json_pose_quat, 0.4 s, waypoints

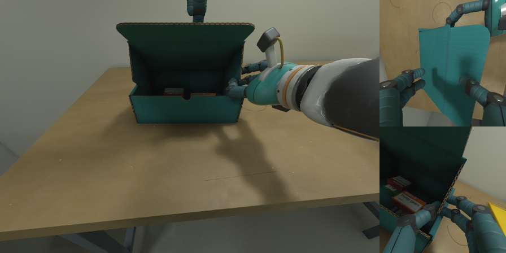R 526 -113 99, 92 25 -30, 36 -84 40, 1, tips 0 -10 146, 12 13 147, -12 3 145. L 522 -13 226, 21 1 -98, -98 0 -21, 61, tips 0 38 145, 12 -40 147, -12 -39 147. Base. Head 0 40. Camera 193 0 235, 77 0 -64, 0 -100 0
{"right": {"position": [0.526, -0.113, 0.099], "rotation": [0.051, 0.758, 0.274, 0.590], "gripper": 0.001, "thumb": [0.000, -0.010, 0.146], "index": [0.012, 0.013, 0.147], "middle": [-0.012, 0.003, 0.145]}, "left": {"position": [0.522, -0.013, 0.226], "rotation": [0.076, -0.705, 0.702, -0.070], "gripper": 0.061, "thumb": [0.000, 0.038, 0.145], "index": [0.012, -0.040, 0.147], "middle": [-0.012, -0.039, 0.147]}, "base": [0.000, 0.000, 0.000], "head": [0.003, 0.700]}

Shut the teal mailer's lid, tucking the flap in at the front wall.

{"right": {"position": [0.526, -0.113, 0.094], "rotation": [0.053, 0.761, 0.280, 0.583], "gripper": 0.000, "thumb": [0.000, 0.004, 0.139], "index": [0.012, -0.010, 0.137], "middle": [-0.012, -0.001, 0.143]}, "left": {"position": [0.513, -0.013, 0.195], "gripper": 0.066, "thumb": [0.000, 0.043, 0.146], "middle": [-0.012, -0.040, 0.147]}, "head": [0.001, 0.700]}
